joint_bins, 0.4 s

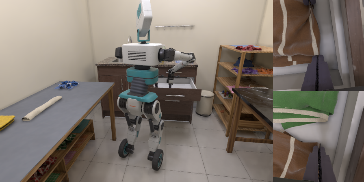R joints 80 26 -120 85 -100 50 137, 477 -139 657, 8 6 -99, -95 -31 -9, 3. L joints 72 12 -112 86 64 -58 13, 432 -3 657, 13 -10 -99, -95 -31 -9, 2. Torso joints 324. Base. Camera -1282 -641 1351, 83 44 -35, 46 -89 -2

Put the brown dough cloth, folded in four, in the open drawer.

124 122 132 113 149 141 109 9 123 128 134 117 150 130 107 0 128 128 128 128
